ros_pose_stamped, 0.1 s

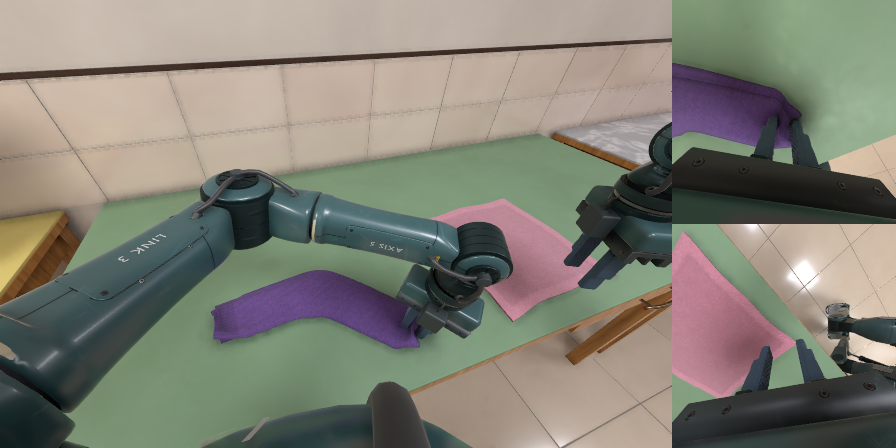R 441 -316 954, -1 -1 -100, -100 -1 1, 34. L 368 -80 836, 6 17 -98, -35 -92 -18, 20. Base. Camera 113 15 1271, 75 14 -65, 18 -98 0
right_pose: {position: {x: 0.4408, y: -0.3155, z: 0.9538}, orientation: {x: 0.712, y: -0.702, z: 0.000, w: 0.005}}
right_gripper: {position: 0.0342}
left_pose: {position: {x: 0.3682, y: -0.0802, z: 0.8358}, orientation: {x: -0.980, y: 0.179, z: -0.014, w: 0.087}}
left_gripper: {position: 0.0205}
base: {forward: 0.0000, left: 0.0000, turn_left: 0.000}

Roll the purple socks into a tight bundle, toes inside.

right_pose: {position: {x: 0.4408, y: -0.3154, z: 0.9540}, orientation: {x: 0.712, y: -0.702, z: 0.001, w: 0.005}}
left_pose: {position: {x: 0.3702, y: -0.0751, z: 0.8358}, orientation: {x: -0.979, y: 0.179, z: -0.013, w: 0.101}}
left_gripper: {position: 0.0104}
